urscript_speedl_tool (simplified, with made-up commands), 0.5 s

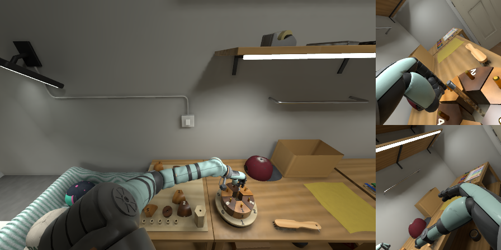R 420 463 -69, -25 2 97, 97 -6 25, 81, tips 13 -10 103, 18 89 104, 3 90 105. L 270 592 415, 33 94 -5, -94 32 -13, 0, tips 18 -37 68, 14 -40 105, 5 -36 63. Base. Head 46 28. Camera 1539, -1 48 88, 100 1 0

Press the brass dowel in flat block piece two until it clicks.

right: speedl(in_tool([0.000, 0.000, 0.000, 0.00, 0.00, 0.00]), a=5)
right: rq_move(0)
right: set_thumb([0.000, 0.000, 0.000])
right: set_index([0.000, 0.000, 0.000])
right: set_middle([0.000, 0.000, 0.000])
left: speedl(in_tool([-0.004, 0.016, 0.045, 0.01, 0.03, 0.01]), a=5)
left: rq_move(253)
left: set_thumb([0.000, 0.000, 0.000])
left: set_index([0.000, 0.000, 0.000])
left: set_middle([0.000, 0.000, 0.000])
set_base([0.000, 0.000, 0.000])
set_head([0.00, 0.00])
